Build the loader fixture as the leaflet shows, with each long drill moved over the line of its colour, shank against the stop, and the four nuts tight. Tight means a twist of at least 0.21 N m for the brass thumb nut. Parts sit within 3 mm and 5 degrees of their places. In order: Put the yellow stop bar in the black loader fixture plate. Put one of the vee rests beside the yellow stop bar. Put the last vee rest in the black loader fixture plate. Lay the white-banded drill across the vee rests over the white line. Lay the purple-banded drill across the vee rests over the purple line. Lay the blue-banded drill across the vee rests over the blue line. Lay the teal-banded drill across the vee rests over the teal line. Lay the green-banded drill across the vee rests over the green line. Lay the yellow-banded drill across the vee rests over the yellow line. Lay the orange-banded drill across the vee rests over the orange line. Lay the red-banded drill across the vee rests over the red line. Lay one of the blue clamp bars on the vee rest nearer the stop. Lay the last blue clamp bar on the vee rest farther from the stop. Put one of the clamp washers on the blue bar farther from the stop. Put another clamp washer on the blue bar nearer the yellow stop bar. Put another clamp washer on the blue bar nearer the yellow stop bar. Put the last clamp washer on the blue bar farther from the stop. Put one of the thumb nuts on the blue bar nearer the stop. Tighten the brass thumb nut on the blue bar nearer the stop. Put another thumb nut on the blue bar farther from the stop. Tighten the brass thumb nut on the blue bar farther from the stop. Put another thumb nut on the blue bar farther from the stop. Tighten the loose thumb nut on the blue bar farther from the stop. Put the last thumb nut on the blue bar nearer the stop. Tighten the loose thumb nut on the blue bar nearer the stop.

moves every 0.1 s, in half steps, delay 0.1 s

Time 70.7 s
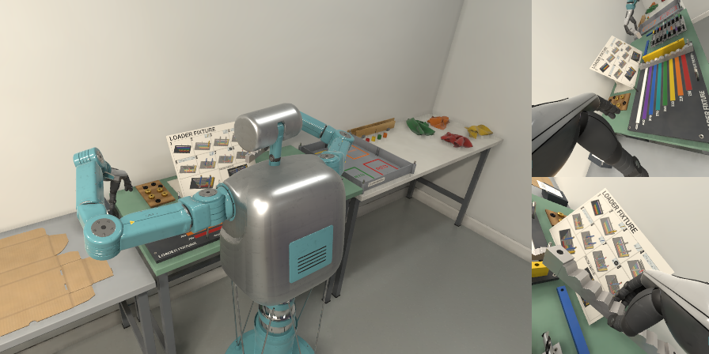C530 R503694662500600500412500548016t515531624i524562625m506563625e588665623 L380682526500600500482500402096t515512623i521394624m504394625e401656441

R433496407500468500500
R433496407498468501500
R433496407498470501500
R434498409500470500500
R434498409500468500500
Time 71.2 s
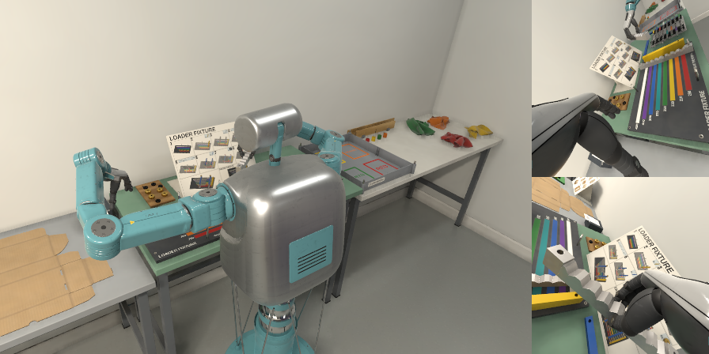C530 R485694638500600500402500522016t515531624i524562625m506563625e579667626 L380682526500600500482500402096t515512623i521394624m504394625e401656441

R433496407500468500500e436498508
R433496407498470501500e431496506
R433496407498470501500e425498502
R434496409500470500500e422502499
R434496409500470500500e417500493
